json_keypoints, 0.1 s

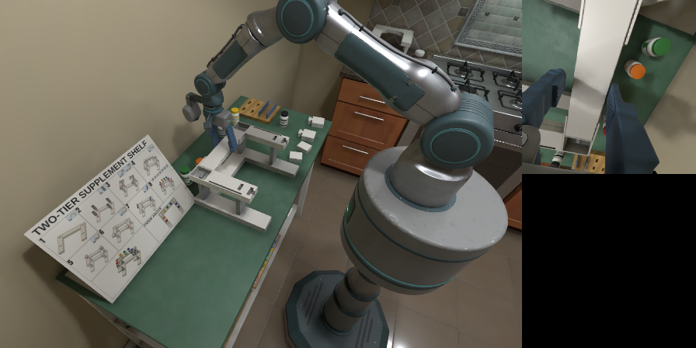R 693 -36 166, 0 0 -100, 100 3 0, 65. Base. Camera 205 615 844, 29 -63 -72, -89 -45 4
{"arm": {"points": [693.7, -35.9, 286.0, 651.1, -37.4, 166.1, 735.8, -34.7, 165.9]}, "base": [0.0, 0.0, 0.000]}

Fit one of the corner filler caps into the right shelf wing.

{"arm": {"points": [677.4, -38.7, 314.5, 639.6, -38.0, 194.7, 714.3, -39.5, 194.4]}}
